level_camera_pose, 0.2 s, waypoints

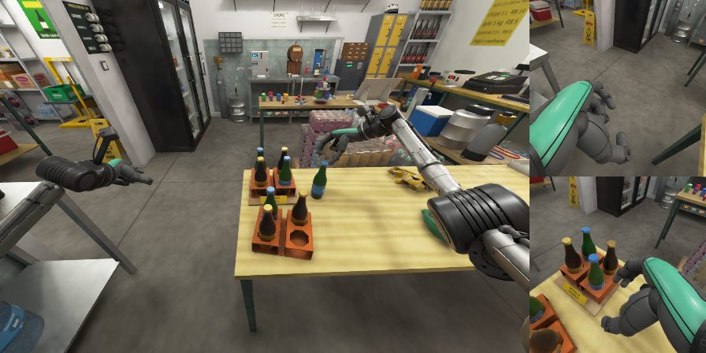R 227 340 564, -48 86 -19, -35 1 94, 58, tips 15 10 125, 24 83 125, 6 83 125, -10 41 66, -21 39 59. L -370 344 444, 41 76 50, 77 0 -63, 25, tips 17 -19 106, 17 -75 107, 6 -44 74, -10 -40 66, -21 -39 59. Base. Camera 593, 0 61 79, 100 0 0
R557585391452586481465501594058t500500500i500500500m500500500r500500500l500500500 L407586361541576550577500437025t500500500i500500500m500500500r500500500l500500500 B500500500

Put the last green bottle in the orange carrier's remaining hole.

R564588398446584491484501599058t500500499r500500499l500501499 L407586361541576550577500436025t499501500i500499500l501500499
